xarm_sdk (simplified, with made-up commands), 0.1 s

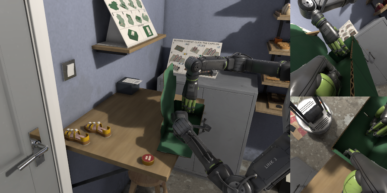R 515 -182 996, 9 -72 -69, -9 68 -72, 96, tips 15 -37 106, 20 127 108, 3 128 109, -12 128 106, -31 125 83. L 513 20 929, 21 -49 -84, -32 78 -54, 0, tips 21 -44 80, 16 -54 126, 6 -43 75, -10 -40 66, -22 -38 60. Base. Camera 239 960 1515, 41 -81 -41, -89 -46 1
right.set_servo_cartesian([514.6, -182.5, 996.0, -133.7, -0.3, -172.5])
right.set_gripper_position(850)
right.move_thumb(14.8, -36.6, 105.9)
right.move_index(20.4, 127.3, 108.3)
right.move_middle(2.7, 128.2, 108.7)
right.move_ring(-12.3, 128.0, 106.2)
right.move_little(-30.9, 125.2, 83.2)
left.set_servo_cartesian([513.1, 19.7, 929.5, -147.6, 0.1, -157.6])
left.set_gripper_position(0)
left.move_thumb(21.1, -43.9, 80.3)
left.move_index(16.1, -53.9, 126.2)
left.move_middle(5.9, -43.3, 74.8)
left.move_ring(-10.1, -39.8, 66.5)
left.move_little(-22.2, -38.4, 60.1)
base.move(0.0, 0.0, 0.0)

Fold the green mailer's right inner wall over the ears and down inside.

right.set_servo_cartesian([515.3, -184.6, 988.6, -132.1, -0.7, -172.8])
right.move_thumb(15.0, -36.4, 105.9)
right.move_index(22.4, 115.5, 115.2)
right.move_middle(4.6, 113.0, 114.3)
right.move_ring(-11.9, 126.6, 107.2)
right.move_little(-31.1, 125.0, 83.2)
left.set_servo_cartesian([512.5, 22.6, 905.9, -150.6, -0.2, -157.6])
left.move_thumb(21.7, -44.2, 79.9)
left.move_index(25.1, -20.9, 109.2)
left.move_middle(5.9, -43.3, 74.7)
left.move_ring(-10.2, -39.1, 67.1)
left.move_little(-21.7, -39.0, 60.9)
base.move(0.1, -0.1, 0.0)
